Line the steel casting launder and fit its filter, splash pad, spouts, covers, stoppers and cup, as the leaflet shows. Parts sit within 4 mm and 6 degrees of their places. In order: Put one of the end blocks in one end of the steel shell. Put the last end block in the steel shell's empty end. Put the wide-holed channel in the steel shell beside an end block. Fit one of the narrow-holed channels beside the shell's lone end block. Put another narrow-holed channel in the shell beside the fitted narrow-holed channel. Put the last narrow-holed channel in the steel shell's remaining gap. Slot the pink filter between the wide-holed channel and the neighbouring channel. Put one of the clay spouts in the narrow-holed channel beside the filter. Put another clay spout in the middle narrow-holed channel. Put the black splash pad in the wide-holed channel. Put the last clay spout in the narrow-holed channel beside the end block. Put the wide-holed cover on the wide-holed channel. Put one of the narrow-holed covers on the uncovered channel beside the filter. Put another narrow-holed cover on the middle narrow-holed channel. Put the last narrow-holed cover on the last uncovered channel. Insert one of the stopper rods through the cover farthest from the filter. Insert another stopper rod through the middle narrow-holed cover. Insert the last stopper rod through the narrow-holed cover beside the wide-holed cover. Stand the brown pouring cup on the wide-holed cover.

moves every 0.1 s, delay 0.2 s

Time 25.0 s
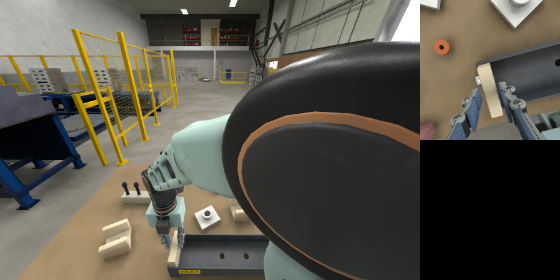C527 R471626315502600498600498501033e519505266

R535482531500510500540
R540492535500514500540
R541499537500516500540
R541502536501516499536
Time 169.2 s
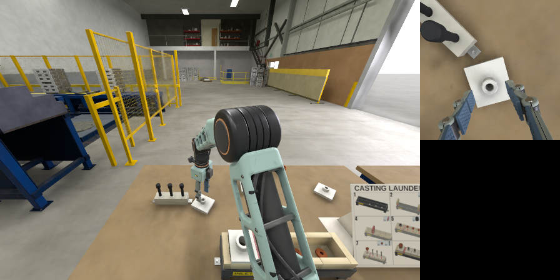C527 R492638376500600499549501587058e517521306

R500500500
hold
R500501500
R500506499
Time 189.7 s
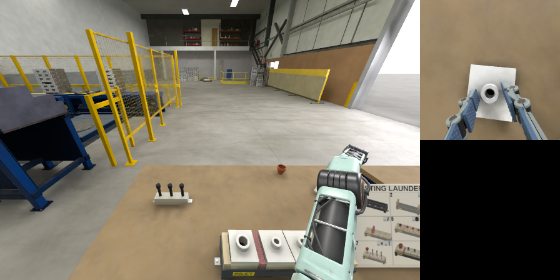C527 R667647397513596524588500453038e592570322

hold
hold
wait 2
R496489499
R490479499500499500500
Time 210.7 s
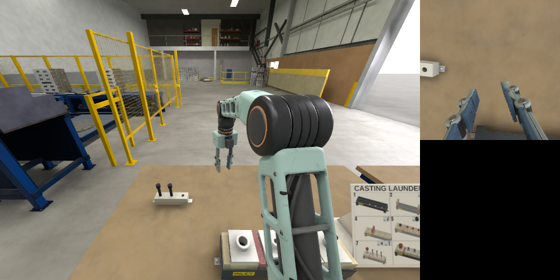C527 R514603386500600499592500538044e529516302

R445502501
R445503499
R446503497
R446505495
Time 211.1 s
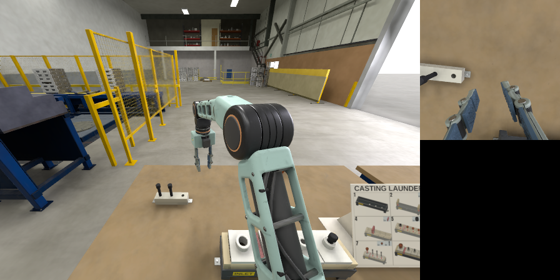C527 R490603388501600500592500538044e520521307

R445508492
R448512490
R453518490
R461523491
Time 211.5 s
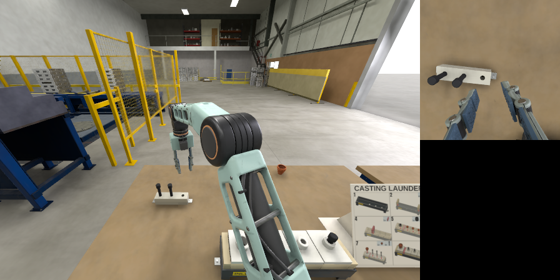C527 R466606386501600500592500538043e509526310

R475524494
R488520497
R497511499
hold
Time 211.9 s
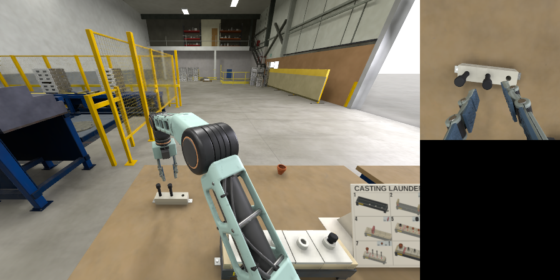C527 R451613382501600500592500538044e501532311

hold
hold
R501506500
R501513499
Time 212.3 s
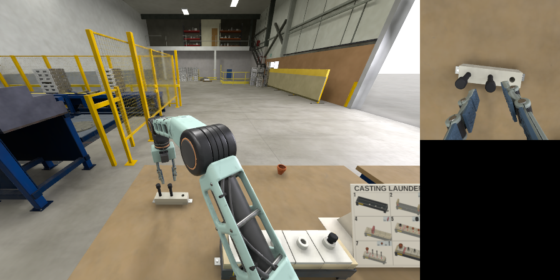C527 R449617381500600500592500538044e500532312

R500517499
R500518500500500500490
R500516500
R500511500
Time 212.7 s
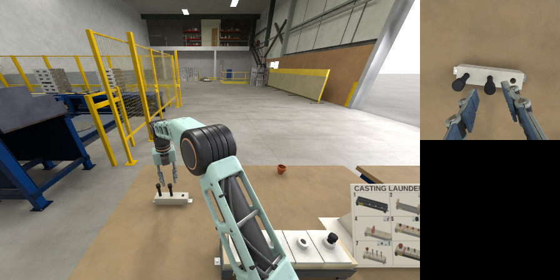C527 R449622381500600500592500538044e500533312

R500505500
hold
hold
R500500500500500500475
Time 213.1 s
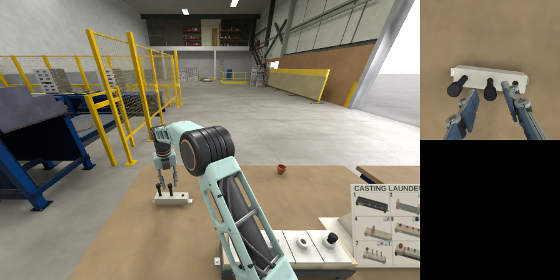C527 R449627381500600500592500538043e500534313

hold
hold
hold
hold
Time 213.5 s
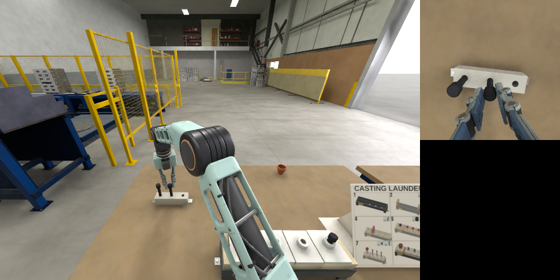C527 R449627381500600500592500538022e500534313

hold
R500488500
R501475499
R506462497
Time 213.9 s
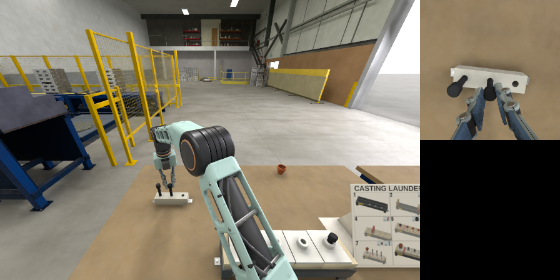C527 R449627381500600500592500538020e500534313

R512456494
R525460487
R536471480
R544479477
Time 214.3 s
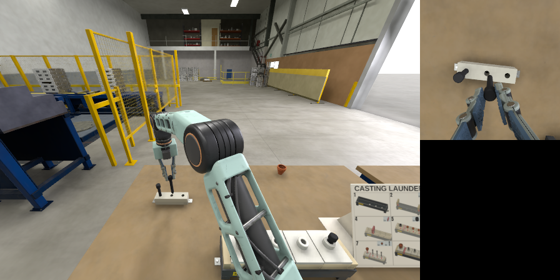C527 R453610379500600500592500538020e503528309

R546484476
R547488476
R547489475
R547490475
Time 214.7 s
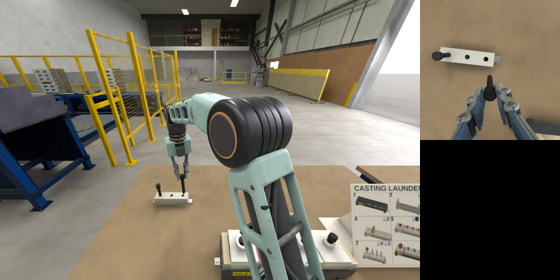C527 R472602369499600501592500538020e515516296

R548490475
R548490475
R547491476
R546491476
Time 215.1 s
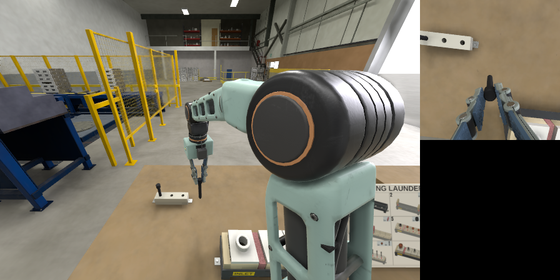C527 R492597359499600501592500538020e526507282

R547490475
R548490475
R547490475
R546491475
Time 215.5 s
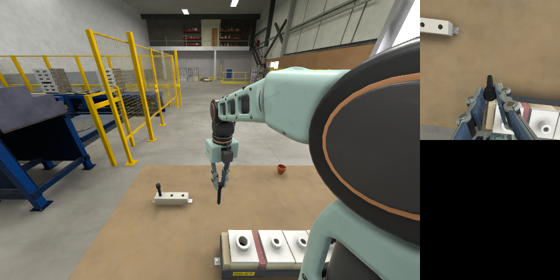C527 R513593348500600501592500538020e533503266

R548490475
R548490475
R547490475499500500500e509502476
R547491476
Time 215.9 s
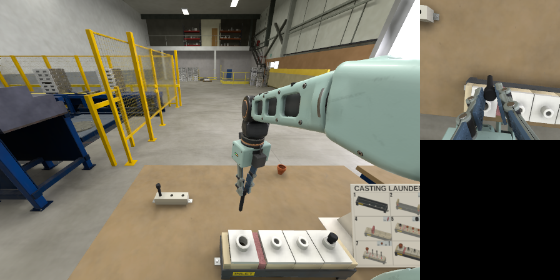C527 R531589339500600501592500538020e537503252

R547491476
R547492476
R548493475
R548497475
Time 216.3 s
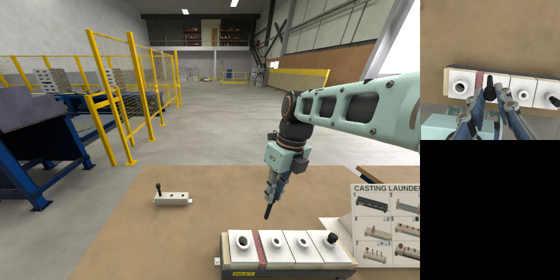C527 R554585327499600500592501538020e540504242

R545502477
R535508482
R526514487
R513516494
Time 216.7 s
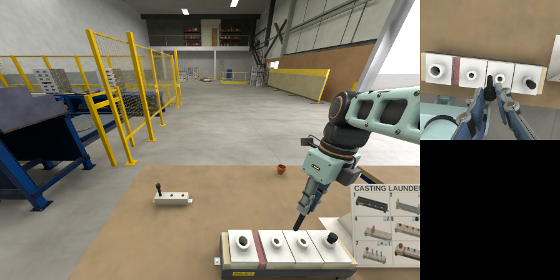C527 R574584317499600500592501538020e540505237

R505513498
R501507500
hold
hold
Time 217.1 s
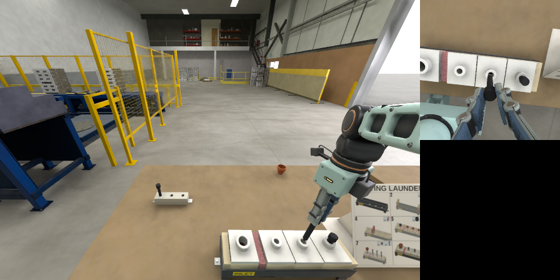C527 R579590315500600499592501538020e540504237

R500500500
R500502501
R500503501500500499500
R500504501
R500504501
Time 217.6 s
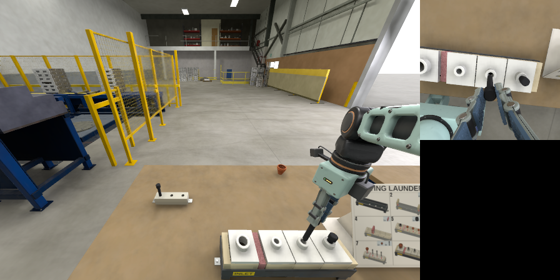C527 R579591315500600500592500538020e540504237

R500505501
R500506500
R500506500
R500505500
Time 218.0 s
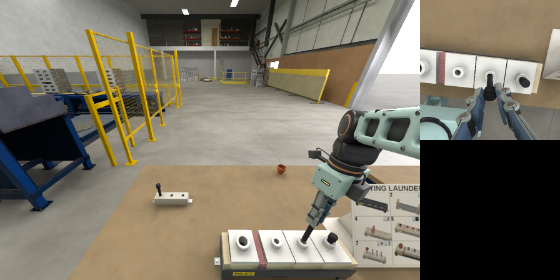C527 R579593315501600499592500538020e540504238

R500505500
R500505500
R500503500500500499500
R500501500
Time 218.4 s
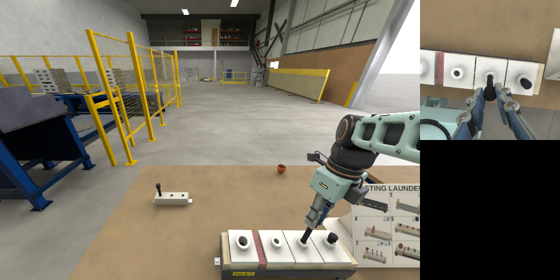C527 R579595315501600499592500538020e540504239

hold
hold
R500508500
R500517500
